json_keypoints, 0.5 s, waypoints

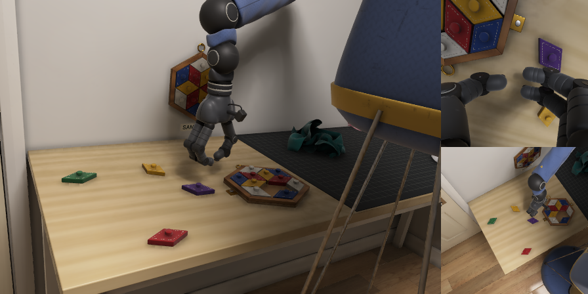R 546 -48 858, 0 0 -100, 1 100 0, 21, tips 0 -23 159, 15 21 160, -15 20 160. Base. Camera -49 601 1216, 62 -71 -34, -72 -69 12
{"arm": {"points": [545.8, -48.1, 977.6, 545.5, -68.7, 857.7, 545.9, -28.0, 857.6], "thumb": [0.0, -22.6, 159.0], "index": [15.2, 20.8, 160.3], "middle": [-15.2, 20.4, 160.0]}, "base": [0.0, 0.0, 0.000]}

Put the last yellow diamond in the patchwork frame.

{"arm": {"points": [672.9, 40.0, 964.8, 673.9, 19.2, 844.8, 673.4, 60.6, 844.8], "thumb": [0.0, -22.7, 159.0], "index": [15.2, 20.7, 160.3], "middle": [-15.2, 20.7, 160.2]}}
